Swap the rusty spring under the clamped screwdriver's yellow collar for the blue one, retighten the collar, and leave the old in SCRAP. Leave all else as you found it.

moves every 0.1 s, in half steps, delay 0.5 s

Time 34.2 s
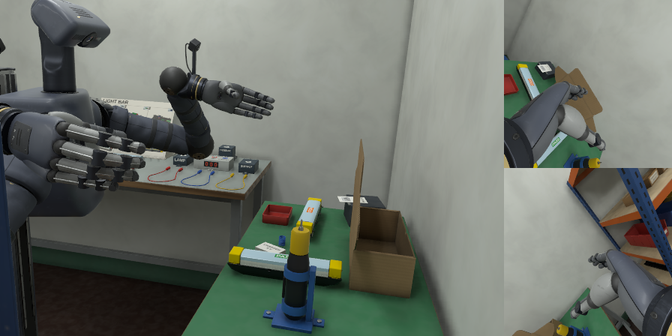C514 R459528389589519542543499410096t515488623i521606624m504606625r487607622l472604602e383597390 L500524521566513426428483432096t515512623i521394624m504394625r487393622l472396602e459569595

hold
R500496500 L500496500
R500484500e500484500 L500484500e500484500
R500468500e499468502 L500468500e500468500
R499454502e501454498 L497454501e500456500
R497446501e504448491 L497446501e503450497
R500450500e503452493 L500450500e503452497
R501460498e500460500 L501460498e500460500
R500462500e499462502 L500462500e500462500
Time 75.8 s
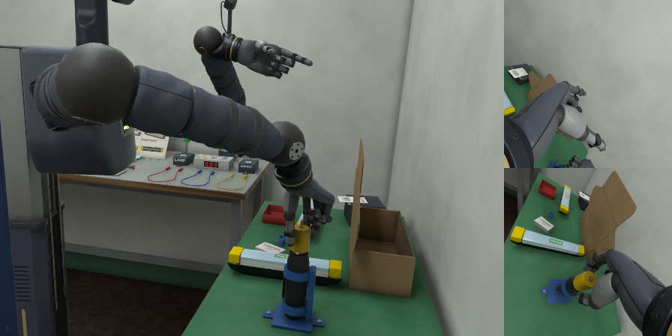C514 R526581449500600500562500579044t515517624i524576625m507577626r490540566l479539560e453509381 L520498511560514421423483439072t515512623i516395624m506457575r490460566l479461560e486543589

R500502500500498500500t501504498i500498499m499498498l500500499
R498502499500492500500t501514496i499494498m499495497r500500497l500500498
R498500499500484500500t502523493i498489497m499490496l501500497
R500500500500462500500t502523493m500489496r500500497
R500500500500436500500t502524493i499486497m500487496r500500497l501501497
R500500500500412500500i499486496
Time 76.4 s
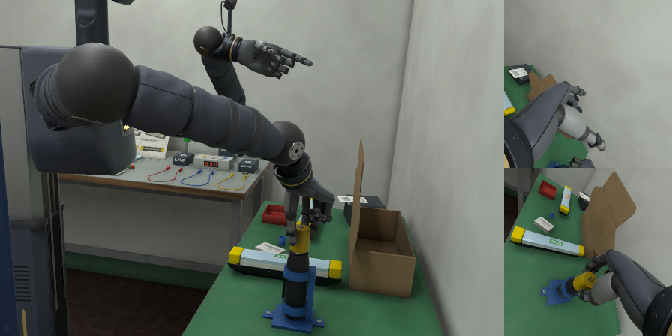C514 R526581449500600500562500579032t515523625i524570626m507570626r490540566l479539560e453509381 L520498512560514421423483439072t515512623i516395624m506457575r490460566l479461560e486543589

R500500500500398500500t501523493r500500497l500500498
R499500502500390500500r500500497l500500498
R499500502500390500500
R500500500500390500500t502524493r500501497l500501498
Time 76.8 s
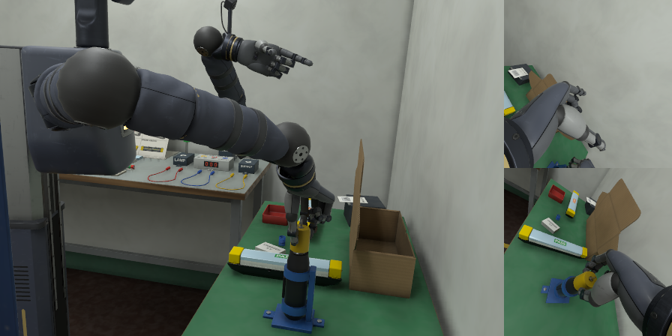C514 R525581449500600500544500590029t515525624i523570625m506570625r490540563l479539557e456512382 L520498511560514421423483439072t515512623i516395624m506457575r490460566l479461560e486543589

R500500500498390499500
R497500501498390499500
R497500501498390499500r500501499l500501499
R498500499498388499500
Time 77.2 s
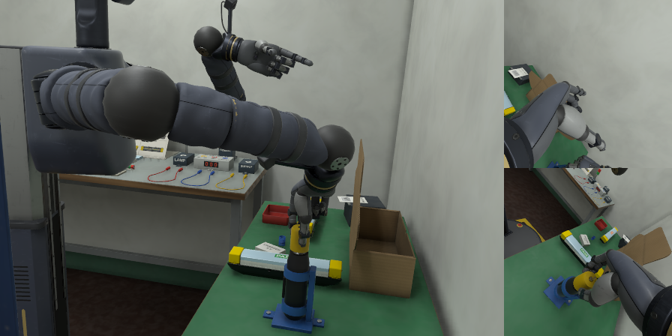C514 R526581449500600500471500596029t515524624i524568625m506569625r490540559l479540554e471516393 L520498511560514421423483439072t515512623i516395624m506457575r490460566l479461560e486543589

R498500499498388499500e533476558
R499500502498390499500t501525492i498488497m500489496r499501499l500501499e523454552
R498500499496390499500
R498500499496390499500e505464521
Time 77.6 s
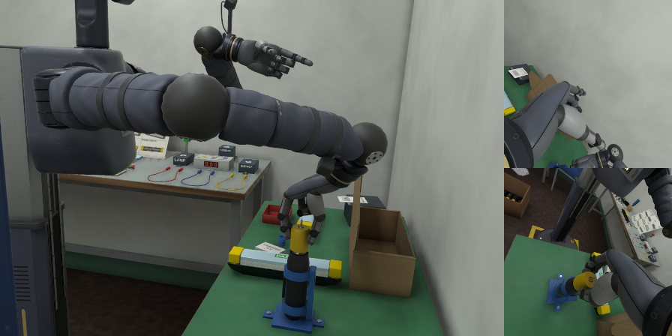C514 R526581449500600501410500545029t515524624i524568625m506568625r490541557l479540552e483517408 L520498511560514421423483439072t515512623i516395624m506457575r490460566l479461560e486543589

R498500499498390499500
R498500499501388498500
R498500499501388498500t499525492r500501500
R498500499499388497500
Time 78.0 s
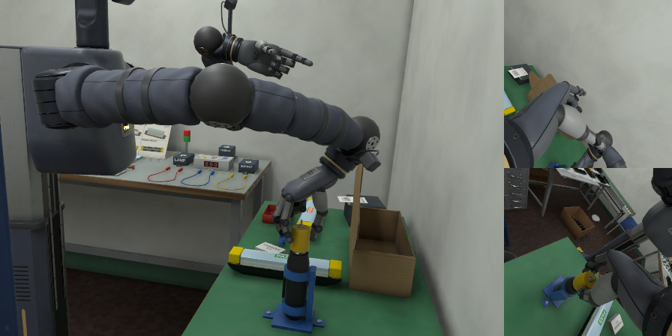C514 R526581449500600501406500465029t516524624i524568625m506568625r490542556l478542551e488510418 L520498511560514421423483439072t515512623i516395624m506457575r490460566l479461560e486543589

R498502499499390497500
R498502499501390498500
R498500499500390500500
R498500499501398498500
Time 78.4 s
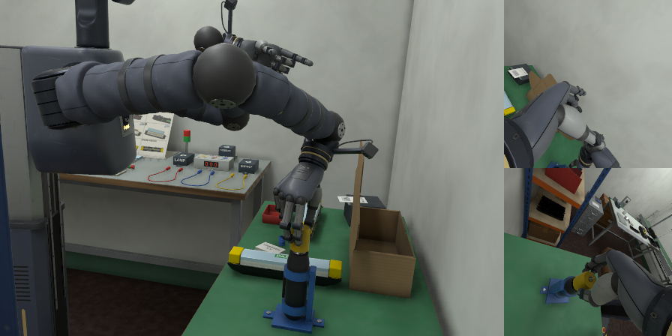C514 R526581449500600501461501408029t516524624i524568625m506568625r490542556l478542551e487504416 L520498512560514421423483439072t515512623i516395624m506457575r490460566l479461560e486543589

R498502499501412498500
R498502499501432498500e454512446
R498500499501452498500
R498496499503474499500
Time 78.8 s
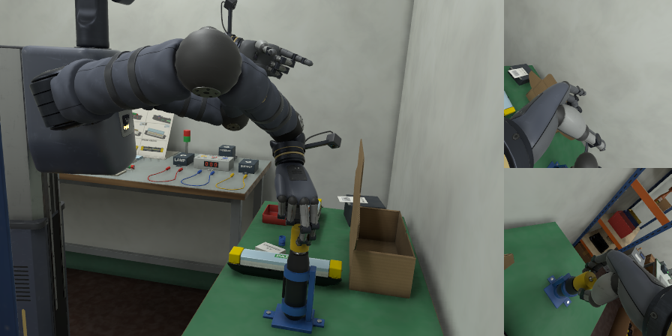C514 R526581449500600500540500408029t515524624i524568625m506569625r490543556l478542551e479501406 L520498512560513421423483439072t515512623i516395624m506457575r490460566l479461560e486543589

R498492499
hold
hold
Rt505524493i498486496
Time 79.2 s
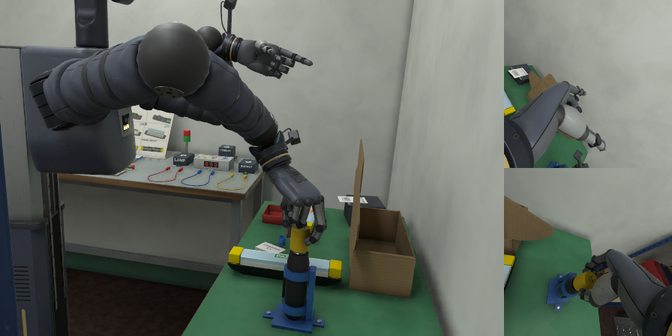C514 R526581449500600499584500445029t514525624i524568625m506569625r490543556l478542551e470502395 L520498512560513421423483439072t515512623i516395624m506457575r490460566l479461560e486543589

hold
R500498500 L498502499t500496501i500504501
R500488500 L497510492503504499500t500488501i500511501
R499478502 L494522483504510500500t500489501i500511501
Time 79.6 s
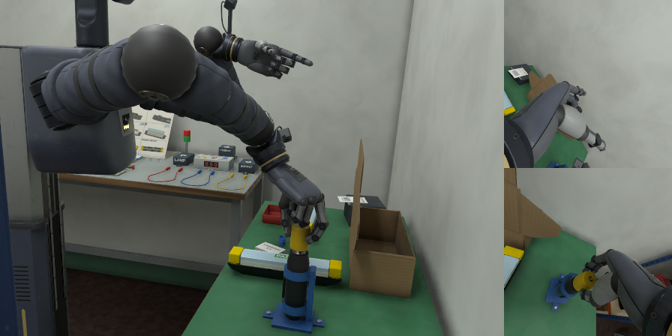C514 R526580449500600500587500451029t512525624i524569625m506569625r490543556l478542551e469502394 L520498511560514421423483439072t515512623i516395624m506457575r490460566l479461560e486543589

R499464502 L489544468510520497500t500487500i500514500
R500452500 L484564453514530497500t500488500i500513500
R500440500 L481582439519538496500t500487500i500513500e476544523
R501432498t505524493i497486496 L482592431523544496500t500487500i500507500e474542522
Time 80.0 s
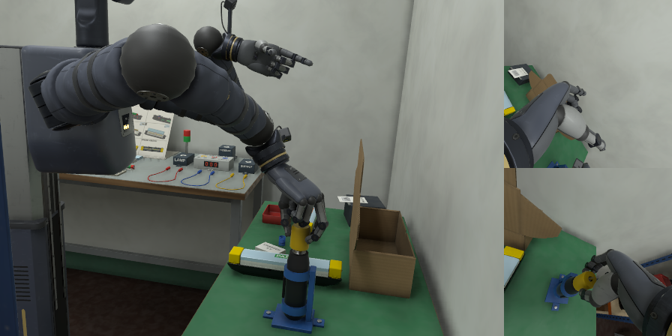C514 R526579449500600500587500451029t513525624i524569625m506569625r490543556l478542551e468502393 L520499511559514421423483439068t515510624i516397625m506457575r490460566l479461560e486544589

R514438482 L491598430523546496500t500488499i500511499m500500498r500500499l500500499e474536524
R530452462 L503602431523548496500t500499500i500503500m500500499r500500501e477526521
R547476439 L523606434523548496500t500501500r500500501e486512518
R560494422 L542604437525550497500t501485498i501515498m500500499r500500499l501500499
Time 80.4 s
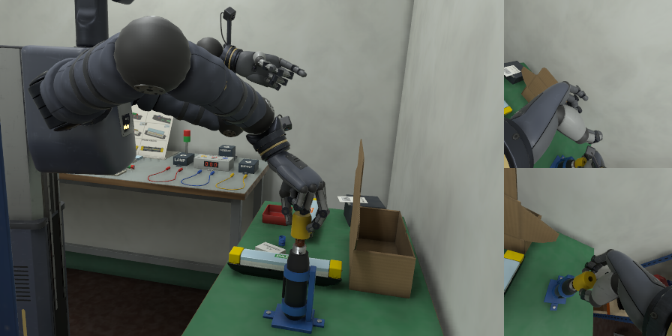C514 R525571449500600500587500451029t513525624i524569625m506569625r490543556l478542551e466498392 L517510503545520413413489452042t515493624i516415625m506457575r490460566l479461560e482552592

R562504417 L558602443525548497500t500498500i499500500m500500501r500500499l501500500
R555504425 L569598449521546495500t500491499i500508499m500500499
R540502447 L566594451519540495500t499507501i499492501m500500501r500500501
R524500466 L554586448517534496500
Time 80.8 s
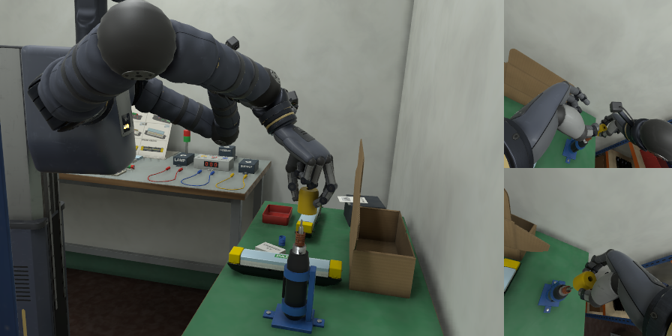C514 R530559444500600500587500451029t514525624i524569625m506568625r490543556l478542551e461496389 L515532487515535407401498484028t515483624i516424625m506457574r490460566l478461559e477558596

R510500485 L531576441514526497500
L512564440508516497500e516500437
L497544452
L493526469503500499500
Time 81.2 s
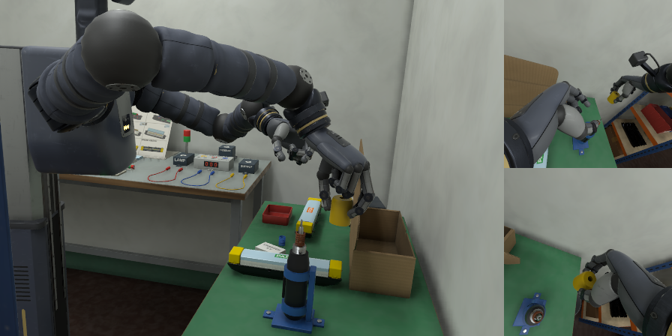C514 R542559427500600501587501451029t514525624i524569625m506568625r490543556l478542551e459500387 L526555475484550415402500518018t515476624i515430625m506457573r490460565l479461559e482552592

L494510487
hold
L502500501
hold
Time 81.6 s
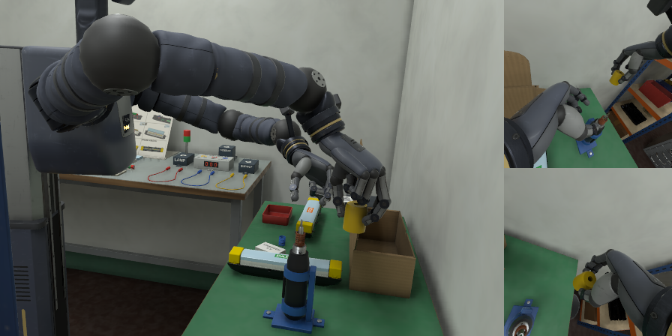C514 R545560424500600501587500451029t514525624i524569625m506568625r490543556l478542551e459500386 L531570463471557423406500535026t515482624i515424625m506457574r490460566l479461559e486551580

Lt500495500i500504500
L496504494i500505500
L494510487
L492516477t500495499i500504499r500500499
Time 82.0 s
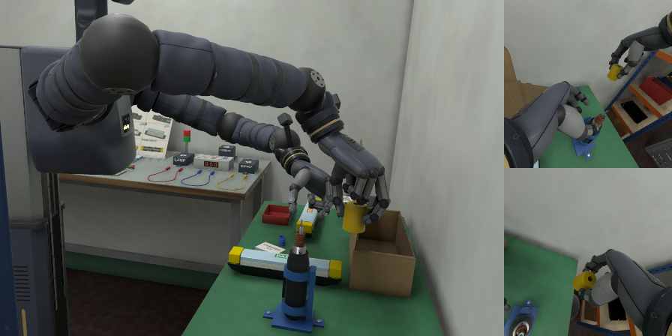C514 R544559424500600500587500451029t514525624i524569625m506568625r490543556l478542551e459500386 L530573460472558423406500535027t515482624i515424625m506457574r490460566l479461559e486551578

L488522470t501486497i501512497m500500498r500500497l500500498
L487526467t500497500i500503500m500499500r500500499l500501500
L489524468t501492499i501508499m500499498r500500498l500500499
L490518475t499508502i499494502m500500501r500500502l500500502
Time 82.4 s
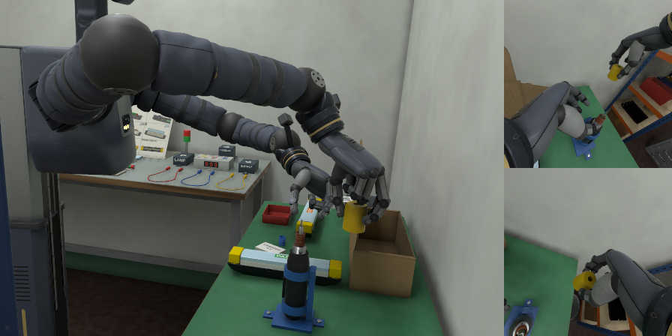C514 R544559424500600500587500451029t514525624i524569625m506568625r490543556l478542551e459500386 L530573459472558423406500534021t515478624i515428625m506457574r490460566l479461559e486552577

L492512482t500507501m500500501l500500501
L497506492
L499502497t500503500
hold
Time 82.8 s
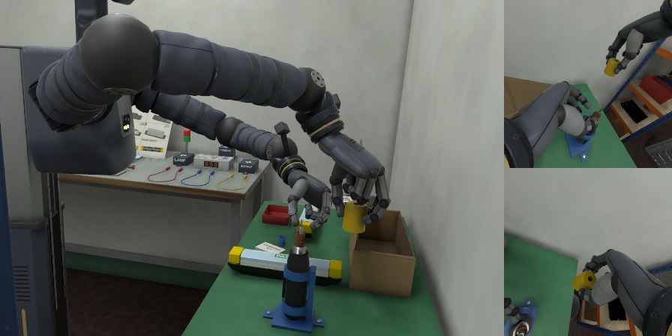C514 R544559424500600500587500451029t514525624i524569625m506568625r490543556l478542551e459500386 L528578453472558423406500535010t515470623i516434624m506457573r490460565l479461558e485555571

hold
L499500502497500501500t500495500i500505500
L497500501i500506500
L497500501500502500500t500495500i500506500
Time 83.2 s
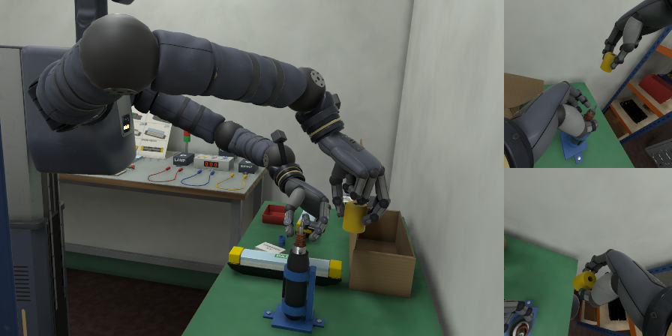C514 R544559424500600500587500451029t514525624i524569625m506568625r490543556l478542551e459500386 L526580450472558423406500534018t515476624i515430626m506457574r490460566l479461559e484557569

Lt500495500i500507500
Lt500496500i501506500
Lt500496500i501507500
Lt500499500i501504499
Lt501494498i501508497m500500499r500500499l500500499
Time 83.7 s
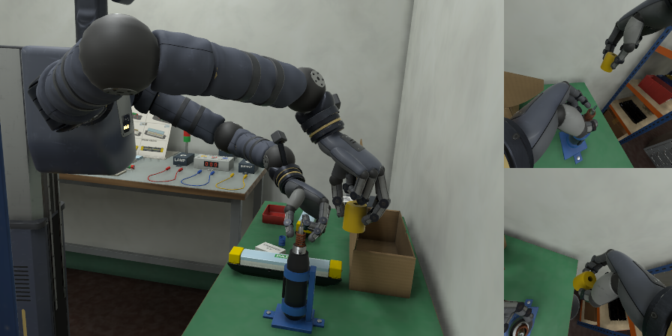C514 R544559424500600500587500451029t514525624i524569625m506568625r490543556l478542551e459500386 L526581450471557423406500535012t515473624i515434626m506456574r490460566l479461559e484557569

Lt501489496i502512495m500500497r500500497l501500497
Lt501486496i502513496
L500498500i502512496m500500497r500500497l501499497
L500486500m500500497r500500497l501499497
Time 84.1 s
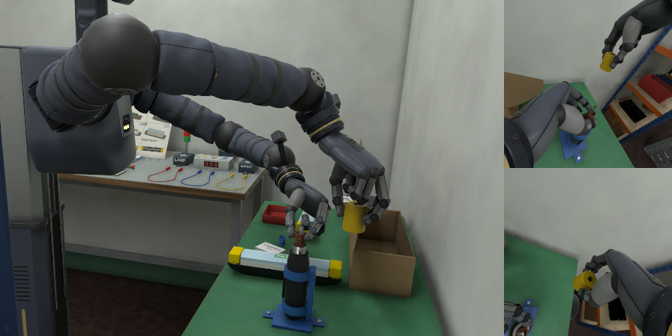C514 R544559424500600500587500451029t514525624i524569625m506568625r490543556l478542551e459500386 L526581450471557423406500535007t515470625i516439627m506456574r490460566l479461559e484557569

L500470500m500500497
L499454502t502488496m500500497r500500497l500500498e510476506
L501442503e512468507
L501436503m500500497r500499497l500500498e513466505
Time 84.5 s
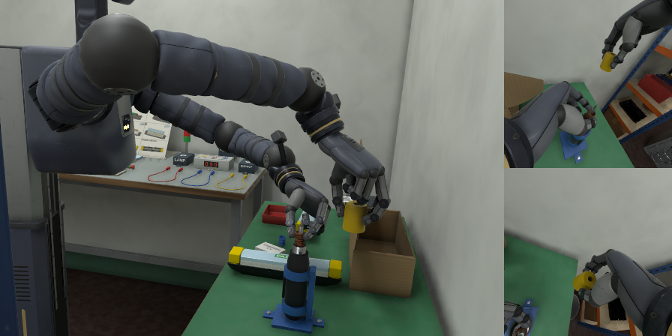C514 R544559424500600500587500451029t514525624i524569625m506568625r490543556l478542551e459500386 L526581450471557423406500535005t515469624i516441626m506456571r490460563l479461557e484557569

L500438511e510470513
R500500500 L499456547e503480546
Re501492503 L501476586500498500500m500500497r500499498l500499499e494488581
L500496616504492501500
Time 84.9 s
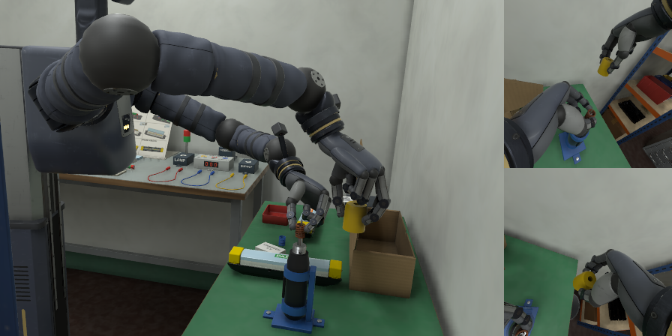C514 R544560424500600500587500451029t514525624i524569625m506568625r490543556l478542551e459500386 L526573450471557423406500535005t515469624i516441626m506456568r490460560l479460554e486552570

Rt505524493i498485496m500490497 L500510629507484503500
L497526630511476504500t503488497m500499499r499499499l500499499
L496532627515468506500
L495536624519464507500e453502587
